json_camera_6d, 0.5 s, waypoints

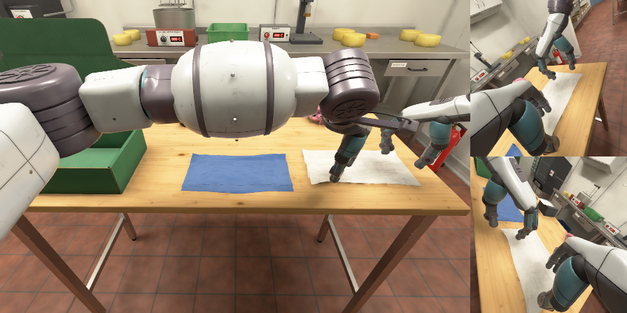R 428 -6 582, 0 80 60, -60 -48 64, 56, tips 21 20 153, 30 96 155, 5 96 154. L 253 24 546, -1 80 60, -61 47 -63, 56, tips 21 -20 153, 30 -96 155, 6 -96 154. Base. Head 0 37. Camera 414, 0 -80 -60
{"right": {"position": [0.428, -0.006, 0.582], "rotation": [-0.800, 0.363, -0.477, -0.599, -0.481, 0.640], "gripper": 0.056, "thumb": [0.021, 0.020, 0.153], "index": [0.030, 0.096, 0.155], "middle": [0.005, 0.096, 0.154]}, "left": {"position": [0.253, 0.024, 0.546], "rotation": [0.790, 0.372, -0.487, -0.613, 0.470, -0.635], "gripper": 0.056, "thumb": [0.021, -0.020, 0.153], "index": [0.030, -0.096, 0.155], "middle": [0.006, -0.096, 0.154]}, "base": [0.000, 0.000, 0.000], "head": [-0.001, 0.650]}

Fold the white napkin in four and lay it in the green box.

{"right": {"position": [0.386, -0.040, 0.629], "rotation": [-0.343, 0.571, -0.746, -0.939, -0.211, 0.270], "gripper": 0.056, "thumb": [0.021, 0.019, 0.154], "index": [0.029, 0.097, 0.155], "middle": [0.005, 0.097, 0.155]}, "left": {"position": [0.297, 0.014, 0.565], "rotation": [0.340, 0.573, -0.745, -0.940, 0.209, -0.269], "gripper": 0.056, "thumb": [0.021, -0.020, 0.153], "index": [0.030, -0.096, 0.155], "middle": [0.006, -0.097, 0.154]}, "base": [0.000, 0.000, 0.000], "head": [-0.001, 0.649]}
